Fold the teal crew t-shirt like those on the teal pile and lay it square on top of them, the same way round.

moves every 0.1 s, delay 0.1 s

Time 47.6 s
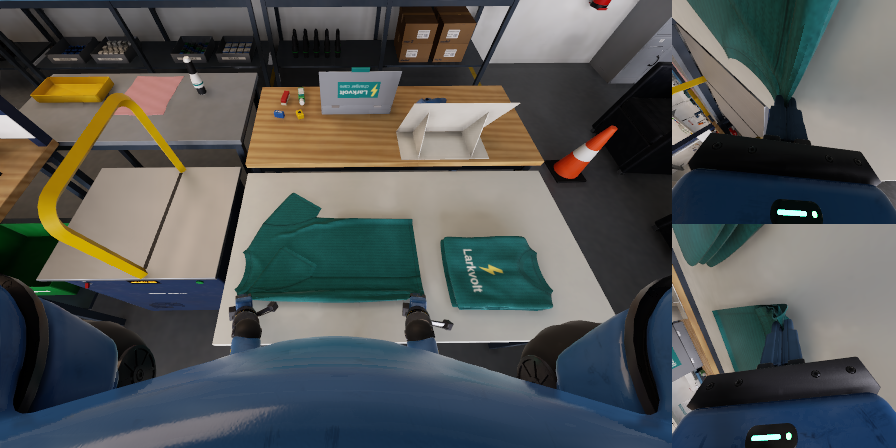C560 R570733310525574562501564423004e548645207 L415733309462571559500564423004e454646210 E500560

hold
hold
hold
hold
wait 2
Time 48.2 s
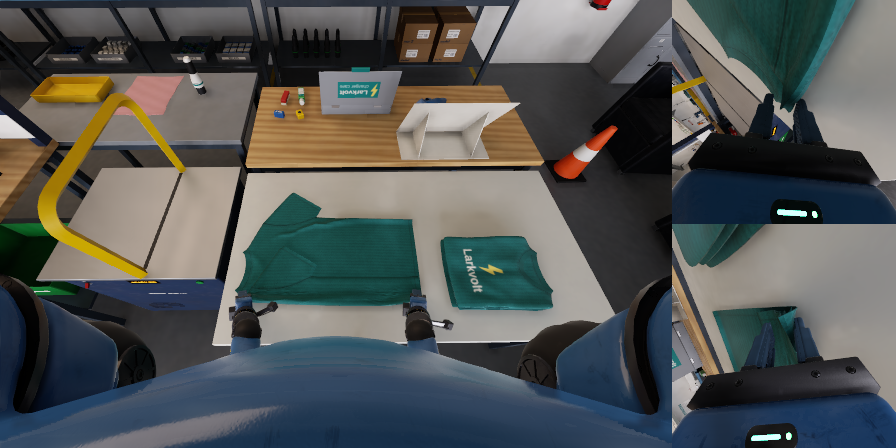C560 R570733310526574562501564423030e547645207 L414733309462571559500564423030e454646210 E500560

hold
R499498499 L500498499
R498495496 L502496496
R498493494 L504493494
R497491492 L504491493
R496489491 L505489491
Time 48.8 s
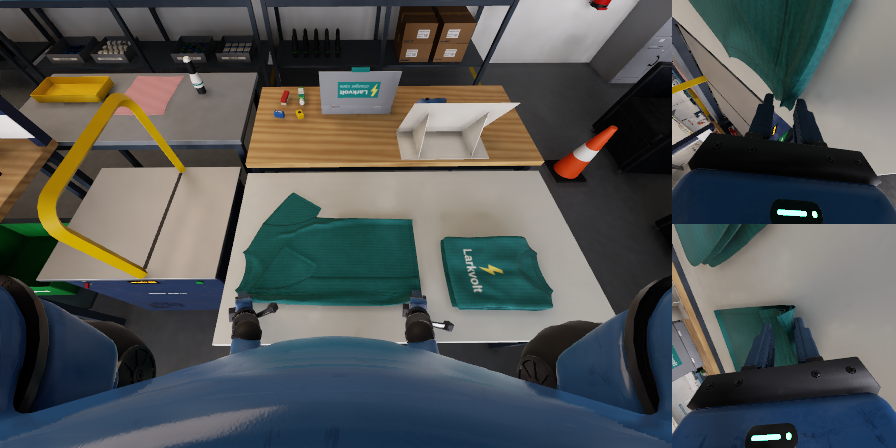C560 R570731308526574562501564423030e548644205 L415731307462571559500564423030e454645208 E500560

R496486490 L506487490
R496482490 L506483490
R496478490 L506478491
R496475491 L506475492
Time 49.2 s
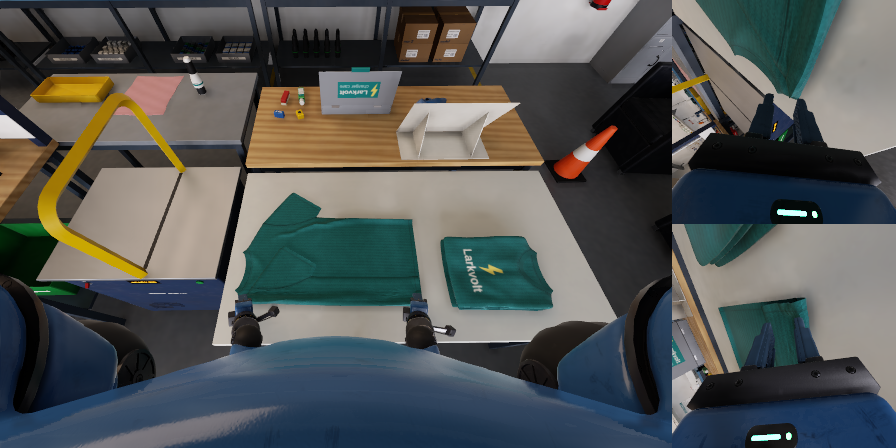C560 R568725304525574562501564423030e550640199 L418725303462571559500564423030e453641201 E500560

R497474494 L504474495
R499480497 L501480497
R500491500 L500491499
hold
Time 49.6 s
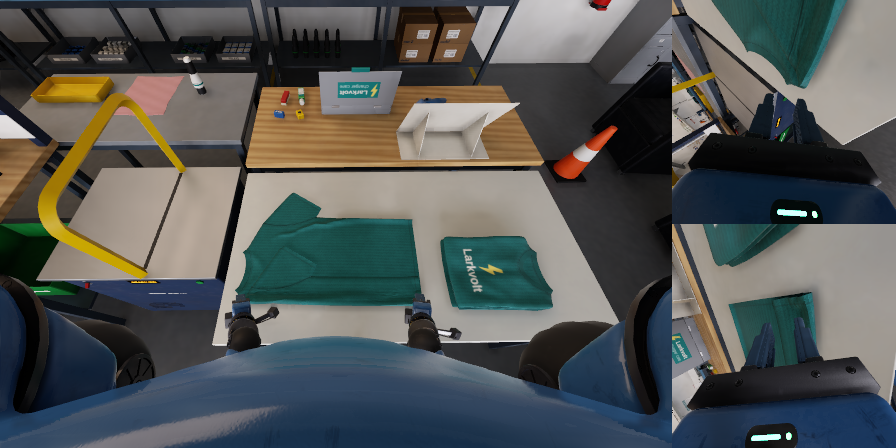C560 R567714301525574562501564423030e553636193 L420715301462571559500564423030e451637195 E500560

R500500501 L500500501
hold
hold
hold
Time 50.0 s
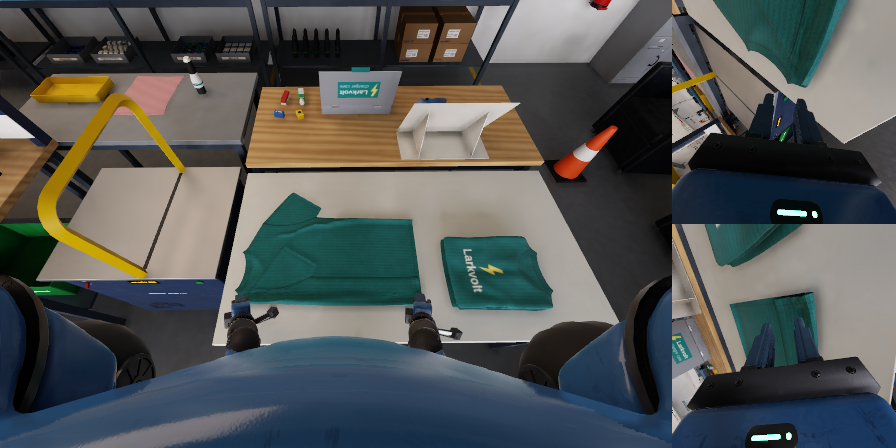C560 R567714301526574562501564423030e553636192 L420714300462571559500564423030e451637194 E500560

R500500500
hold
hold
B501500495
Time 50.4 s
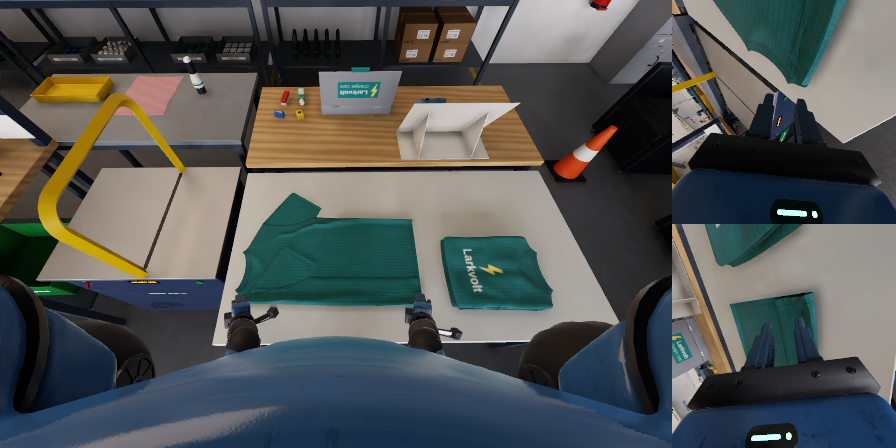C560 R567714301526574562501564423030e553636193 L420714301462571559500564423030e451637195 E500560

B503500481
B506500463
B509500451
B509500447
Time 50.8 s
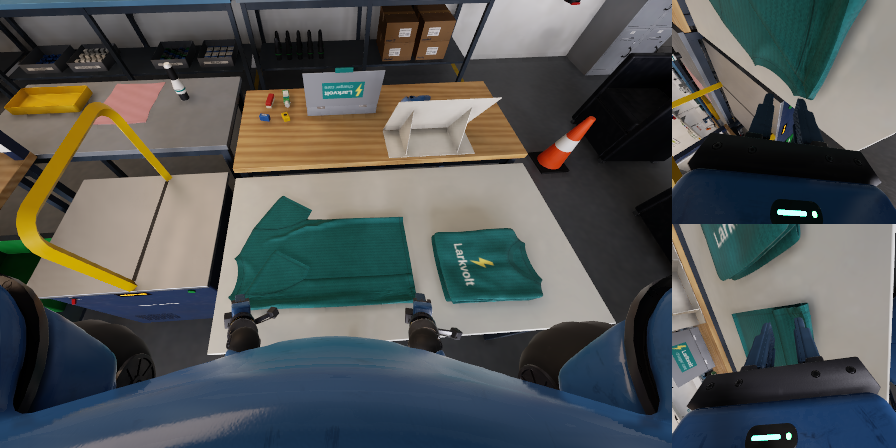C560 R567714302526574562501564423030e554636194 L420714301462571559500564423030e451637194 E500560

B508500453
B506500467
B503500486
hold
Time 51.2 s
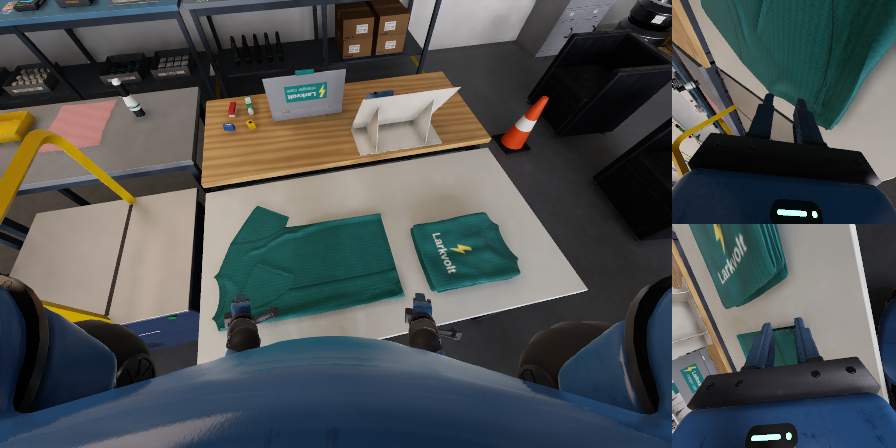C560 R567714301525574562501564423030e553636192 L420715300462571559500564423030e451637193 E500560

hold
R498497506499499500510 L500497506499501500510 B500500499
R496495514497499501500 L501495515497502501500
R495494520496499501500 L501494522496502501500
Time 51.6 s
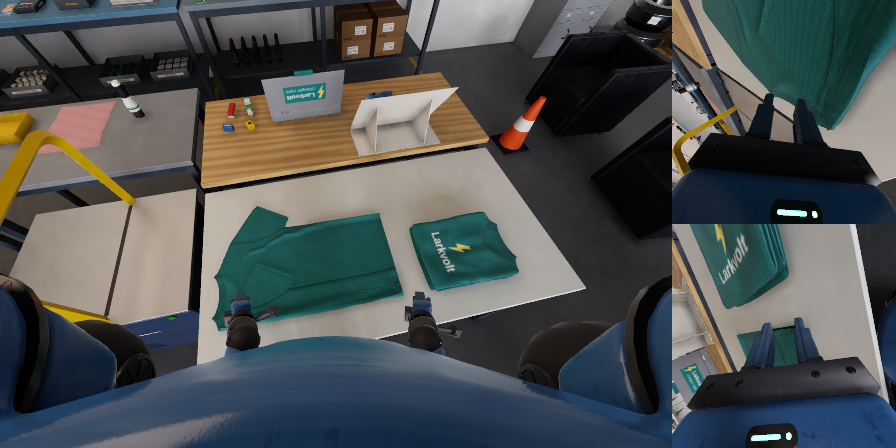C560 R566713304525575562501563423030e553637194 L420714303463572559499563423030e451638196 E500560

R494493522495498501500 L501493523496502501500
R494493522495498501500 L501492524495502501500
R494492523495498501500 L501491524495503501500
R494491525495498502500 L501490526495503501500
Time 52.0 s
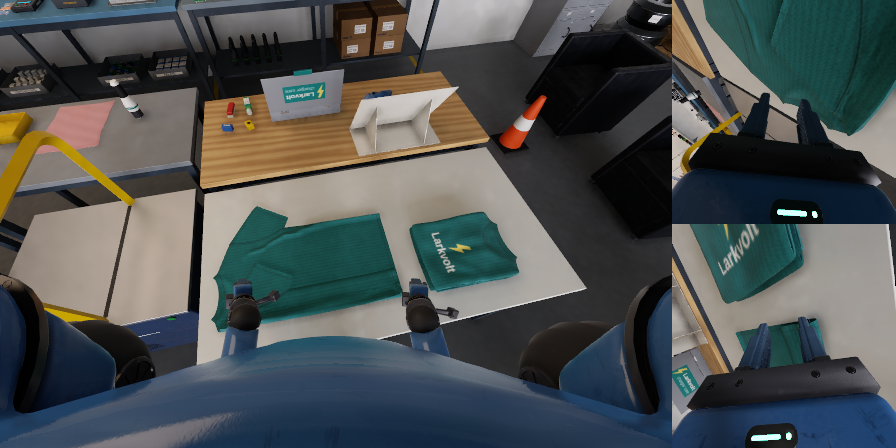C560 R564710312522579557502558418040e554641200 L420710312463575555496557418040e448642202 E500560

R493490526494498502500 L501490528495503501500
R493490528494497501500 L501489530494503501500
R492490530494497501500 L501489532494503501500
R492490531493498502500 L502489533494504501500
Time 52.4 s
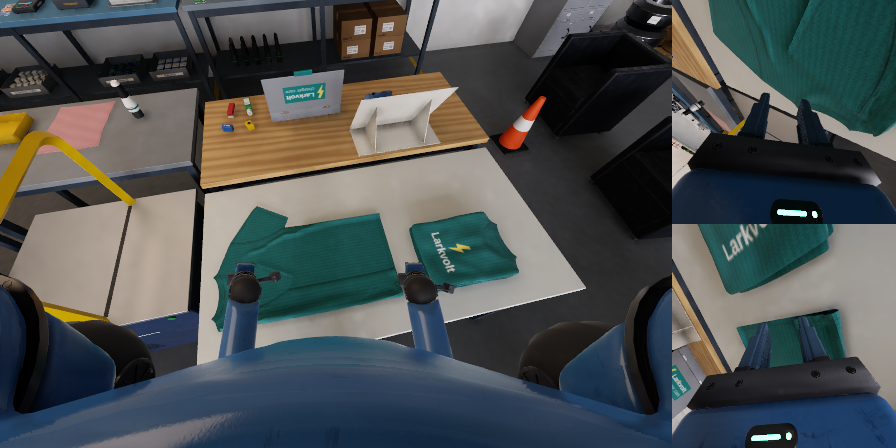C560 R560706325518585550504550414040e554648214 L421706325464579550491550414040e446648215 E500560

R492489531493498502500 L502489533493504502500
R492488531493497502500 L501488533493503502500
R491488532493497502500 L501487534494503501500
R491488533493497502500 L501488534493504501500
